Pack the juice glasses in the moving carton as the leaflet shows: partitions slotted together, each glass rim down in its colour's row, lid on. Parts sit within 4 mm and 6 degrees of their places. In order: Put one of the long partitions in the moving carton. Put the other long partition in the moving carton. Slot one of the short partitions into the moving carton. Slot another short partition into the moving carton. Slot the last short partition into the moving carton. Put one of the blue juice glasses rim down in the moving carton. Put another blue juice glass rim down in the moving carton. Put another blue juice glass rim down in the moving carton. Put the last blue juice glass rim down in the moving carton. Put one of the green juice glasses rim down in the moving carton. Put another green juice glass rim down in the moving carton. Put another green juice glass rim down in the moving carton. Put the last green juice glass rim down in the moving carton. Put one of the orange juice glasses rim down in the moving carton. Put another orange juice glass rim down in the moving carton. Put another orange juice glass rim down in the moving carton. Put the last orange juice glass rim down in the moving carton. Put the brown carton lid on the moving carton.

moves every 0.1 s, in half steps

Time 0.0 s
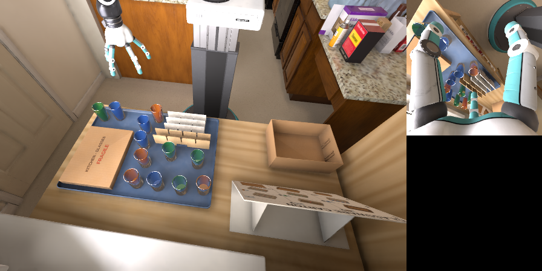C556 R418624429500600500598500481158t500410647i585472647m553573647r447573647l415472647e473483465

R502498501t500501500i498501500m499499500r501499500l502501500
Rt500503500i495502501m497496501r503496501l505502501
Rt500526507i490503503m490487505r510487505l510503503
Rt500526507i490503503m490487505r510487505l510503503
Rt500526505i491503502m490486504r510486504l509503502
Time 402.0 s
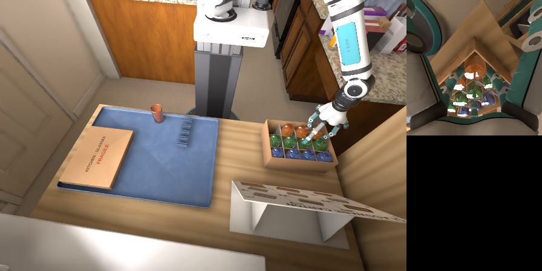C556 R628668371500600500475500403158t500382627i611464629m521527654r431595629l471490653e575536425

Rl499499500
Rl499500500
hold
Rl499500500
Rl499500500
Rl499500500
Rl499500500
Rl499500500
Rl499500500
R498494503l494498499
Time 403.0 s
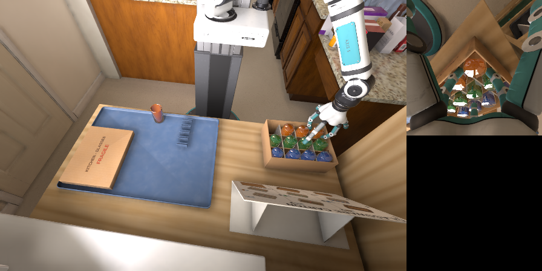C556 R628668371500600500475500403158t500382627i611464629m520527654r431595629l469489653e575536425

R495474504l494498499
R488456504l494498499
R456460509500504500500l495499499
R422476515500506500500l498500498
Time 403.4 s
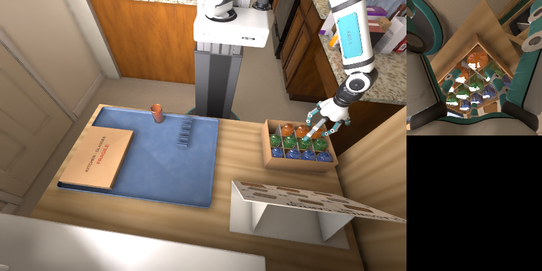C556 R626662372500600500474500403158t500382627i611464629m520527654r431595629l463488652e572529426

R396488519500506500500l500500498
R383492522500506500500l502501498
R381496523500506500500l503501498
R381496523500506500500l504501498
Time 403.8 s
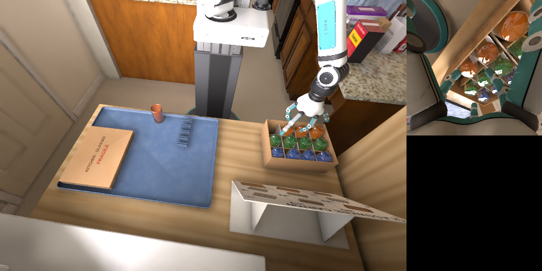C556 R603660376501600500470500405158t500382627i611464629m520527654r431595629l464488649e560518427

R381496523501506503500l503501498
R379496522501506503500
R379496522500506500500
R378496524500508500500
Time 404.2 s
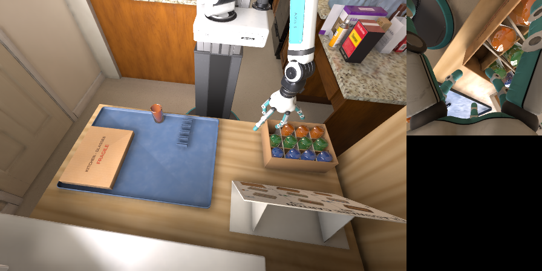C556 R574660381501600500465500406158t500382627i611464629m520527654r431595629l467489647e548510427

R379496525501508503500
R381498523501506503500
R381498523499506502500
R379496522500506500500
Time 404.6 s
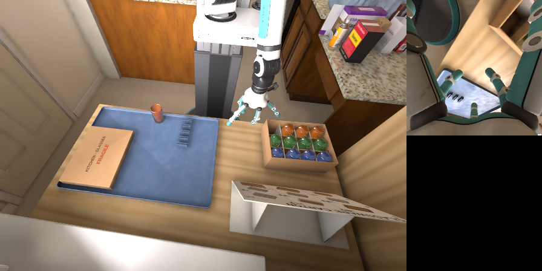C556 R548660385501600500460500408158t500382627i611464629m520527654r431595629l467489647e535505428

R379496522502506501500
R379496522501508503500
R381496523499508502500
R381498523499506502500
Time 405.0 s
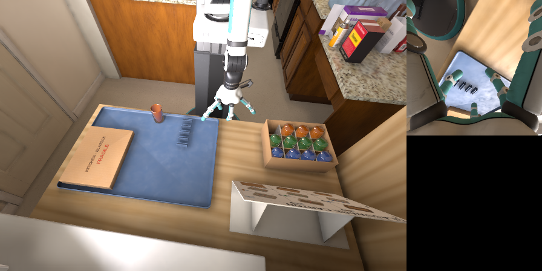C556 R525659389501600500456500410158t500382627i611464629m520527654r431595629l467489647e520502429

R379498522501506503500
R379496522501506503500
R377496521500508500500
R377498521500508500500
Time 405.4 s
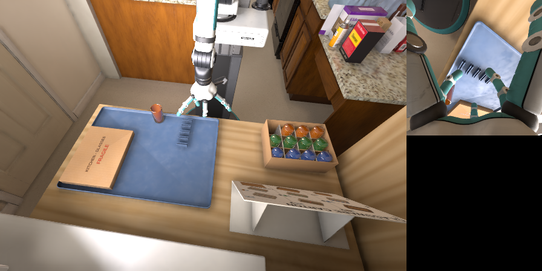C556 R496659394501600500451500413158t500382627i611464629m520527654r431595629l467489647e505501432

R377498521501506503500
R379498522501506503500
R380496520501506503500
R380496520501506503500
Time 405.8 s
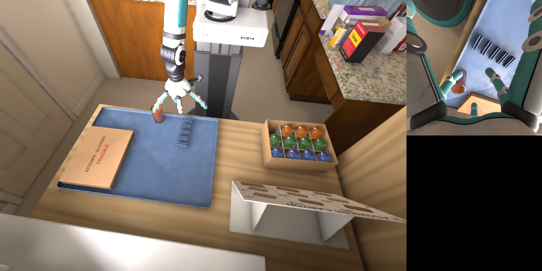C556 R470658399501600500447500415158t500382627i611464629m520527654r431595629l467489647e491503435

R389496517501506503500
R404498517502506501500
R429498512
R451498508501504503500
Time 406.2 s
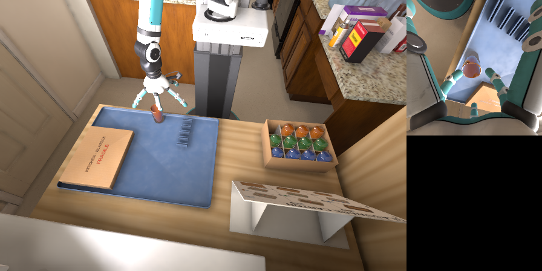C556 R450658403501600500444501417158t500382627i611464629m520527654r431595629l467489647e481505439

R475498505
hold
hold
hold
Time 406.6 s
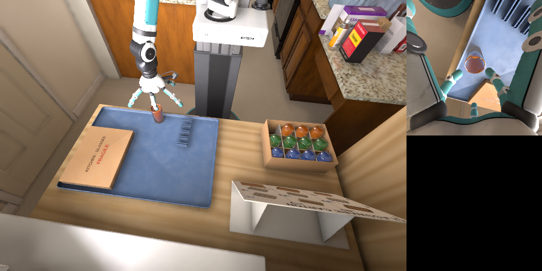C556 R447658403500600500443500418158t500382627i611464629m520527654r431595629l467489647e479506439

hold
hold
R504498501
hold
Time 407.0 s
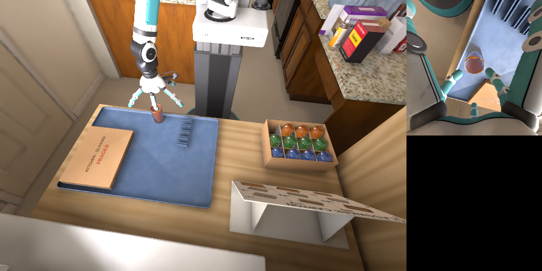C556 R447658403500600500443500418158t500382627i611464629m520527654r431595629l467489647e479506439

hold
hold
Rm504505499l492497500
hold
Rm504505499
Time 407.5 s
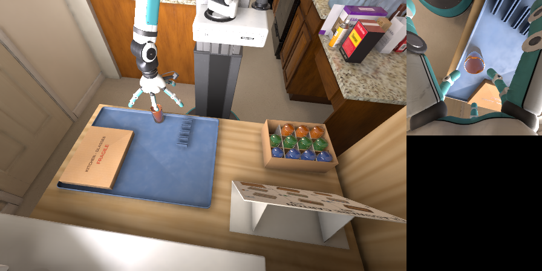C556 R447658403500600500443500418158t500382627i611464629m523531653r431595629l461487647e480506439

Rm504505499
Rm504505499l499500500
Rm503505498
Rm503505498
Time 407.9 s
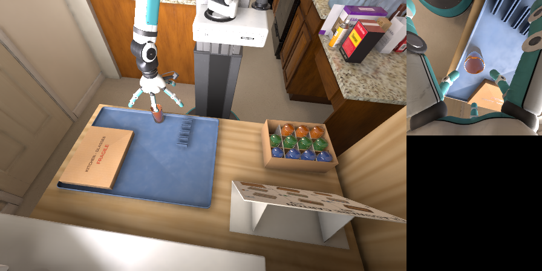C556 R447658403500600500443500418158t500382627i611464629m527536651r431595629l460487647e480506439

hold
Rm500500498
hold
Rm498498498
Rm498497498
R499502502
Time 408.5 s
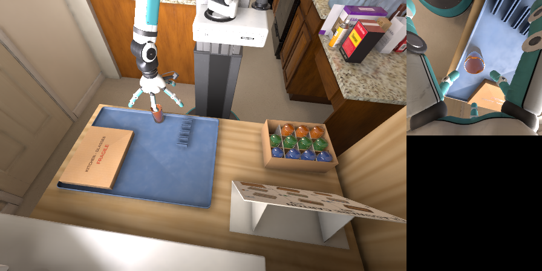C556 R447658403500600500443500418158t500382627i611464629m526535647r431595629l460487647e480506439

R496520502498498499500m499499499
R494538501
R496544499
R497536501
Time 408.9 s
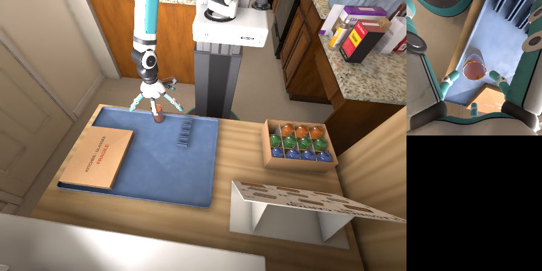C556 R446666402501600500444500417158t500382627i611464629m525535647r431595629l460487647e476511436

R501520503
hold
hold
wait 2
Rm498497501l504501501
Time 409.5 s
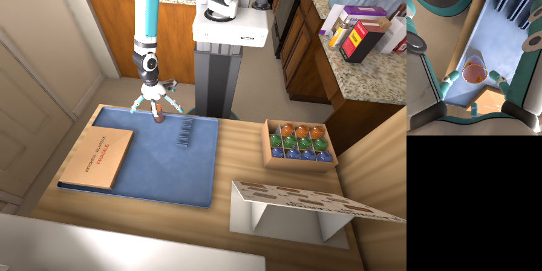C556 R446668403500600500444500417158t500382627i611464629m525535647r431595629l460487647e474512434

hold
Rm498497501l504501501
Rm498496501l504502501
Rm498496501l504502501
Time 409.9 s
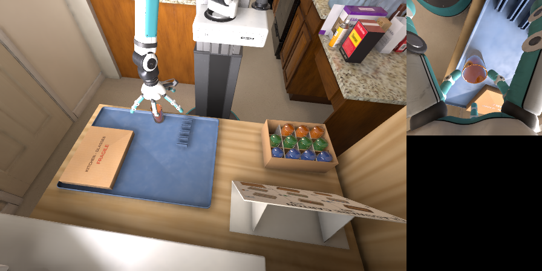C556 R446668403500600500444500417158t500382627i611464629m523531648r431595629l464488648e475512434

Rm497497501l504502501
Rm497497501l504501501
Rm497497501l504501501
Rm497497501l504501501
Rm497497501l504501501
Rm497497501
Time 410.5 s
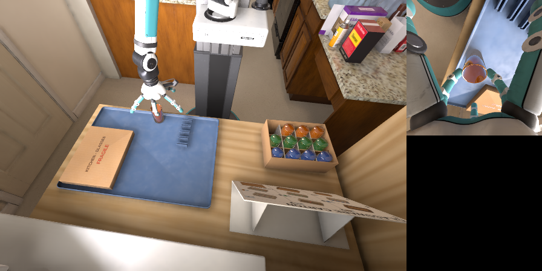C556 R446667403500600499444500417158t500382627i611464629m521528651r431595629l468489651e475512434

Rl504502501
R502496501m497497501
R503474495
R508452481498500499500m496497500l505503500
R519460443492500497500
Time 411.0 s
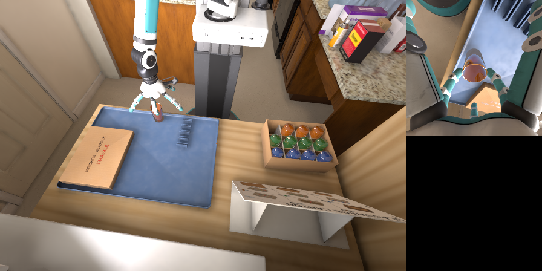C556 R446664401501600499443500417158t500382627i611464629m521528653r431595629l468489653e477509436

R532482403488500497500
R538498383486500495500
R539500382486500495500
R541502383485500494500
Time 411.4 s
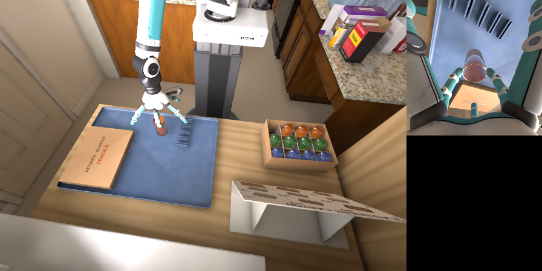C556 R454661377503599490443494418158t500382627i611464629m520528653r431595629l469489654e482512428

R541500383485500494500
R538500383485500494500
R538500383485500494500
R535500391485500494500
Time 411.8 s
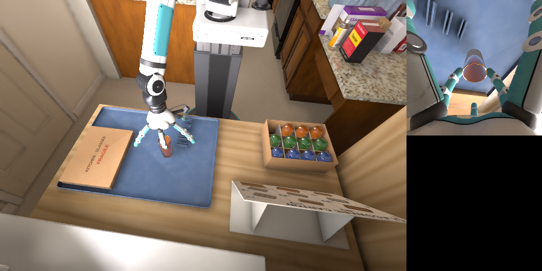C556 R463662351507598481443488419158t500382627i611464629m520528653r431595629l469489654e486519419

R531500405486500495500
R522500428489500498500
R515498452491500499500
R506496477
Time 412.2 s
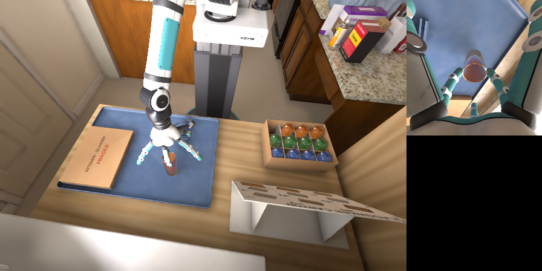C556 R468662335509596474443484420158t500382627i611464629m520528653r431595629l469489654e489525413

R502496494
R499498502498500499500
hold
hold
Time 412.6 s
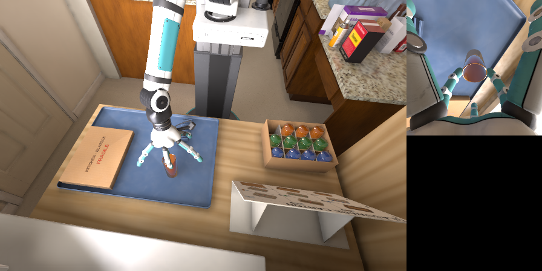C556 R469662333510596473442483420158t500382627i611464629m520528653r431595629l469489654e489526413

hold
hold
R502510501
R505522503
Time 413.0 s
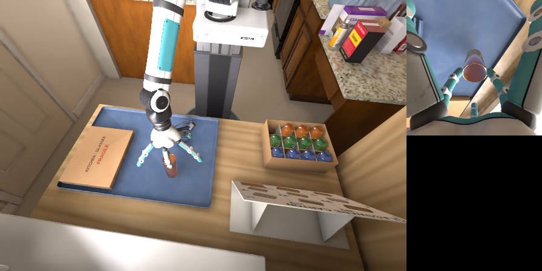C556 R469663333510596473442483420158t500382627i611464629m520528653r431595629l469489654e489526413

R507522504
R508514506
R518506510
R527502514
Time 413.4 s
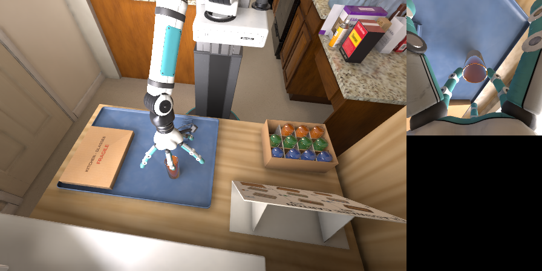C556 R471667334510596473442483420158t500382627i611464629m520528653r431595629l469490654e489528411

R538504516
R545504519
R551508518503500502500
R551512518508500503500
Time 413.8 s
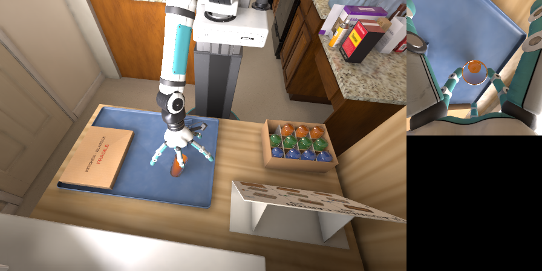C556 R481668337509596473442483420158t500382627i611464629m520528653r431595629l469490654e494525411

R545518516511500502500
R539524514512500503500
R531528511512500503500
R525526510508500503500
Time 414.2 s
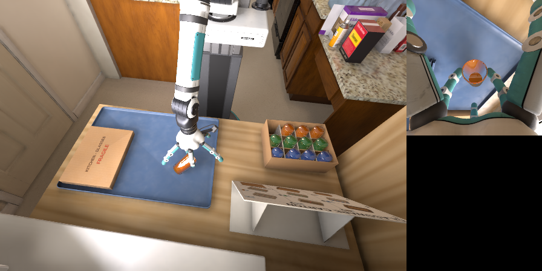C556 R489673340507598482443489419158t500382627i611464629m521528653r431595629l469490654e499528408

R519526508500500500500
R515526510492500497500
R509520508
R506514506
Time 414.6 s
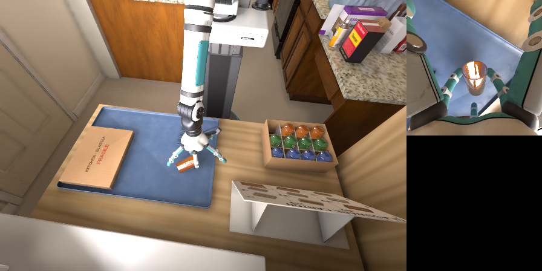C556 R493679342507598480443487419158t500382627i611464629m521528653r431595629l469490654e500531406

R504510505
R502508504
hold
hold
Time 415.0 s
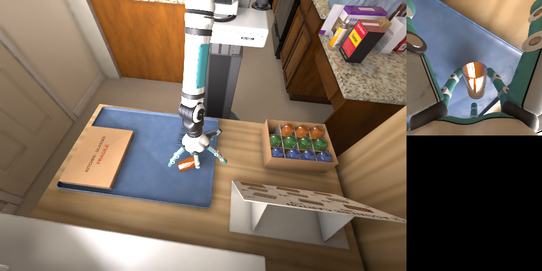C556 R494681342507598479443487419158t500382627i611464629m521528653r431595629l469490654e501532405

Rm502503499l496499500
hold
Rm502504499l496498499
Rm502504499l496498499
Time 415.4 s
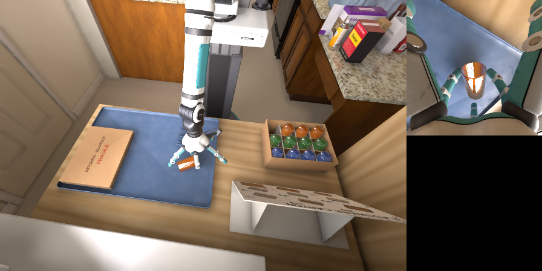C556 R494681342507598479443487419158t500382627i611464629m522530652r431595629l466489654e501532405

Rm500500499l496499499
Rm502503499l496499499
Rm503503499l496499499
Rl496498499
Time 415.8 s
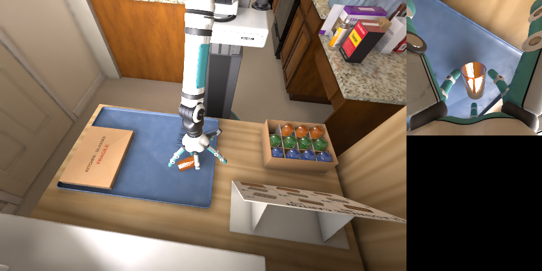C556 R494681342507598479443487419158t500382627i611464629m523533651r431595629l462488652e501532405

Rm503503499l496498499
Rm502503499l496499499
Rm501502499l496499499
Rm500500499l498499499
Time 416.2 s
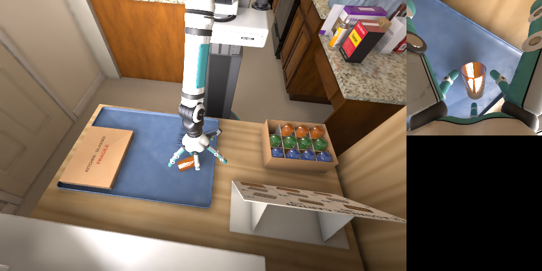C556 R494681342507598479443487419158t500382627i611464629m527536650r431595629l457486651e501532405

Rm499499499l500500499
Rm499499499l501500499
Rm499499499l502501499
Rm499499499l502501499
Rm499499499l502501499
Rm499499499l502501499
Rm499499499l502500499
Rl502500499
R487500498498498499500l502500498
R466500489498496499500
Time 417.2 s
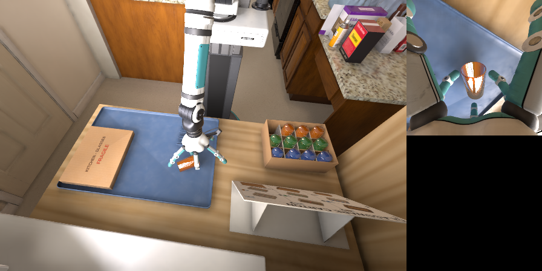C556 R493681342508597479443487419158t500382627i611464629m524533647r431595629l461487647e500532405

R447502481498494499500
R438504477500494500500
R441504480500494500500
R454502486
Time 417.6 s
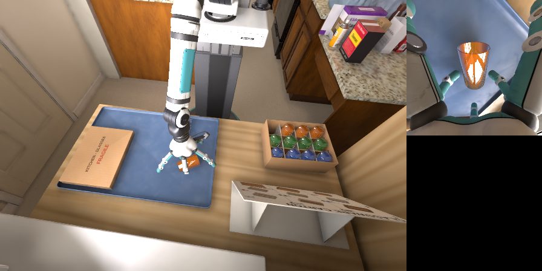C556 R482682337509597479446487417158t500382627i611464629m524533647r431595629l462487646e493537405

R471500493498498499500
hold
hold
R500498500
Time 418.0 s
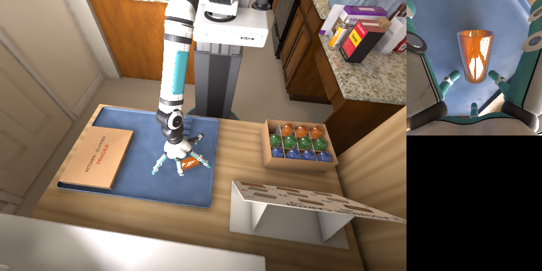C556 R477682336510597479448487416158t500382627i611464629m524533647r431595629l462487646e491538405

hold
hold
hold
R501498503m498496501l504502501
hold
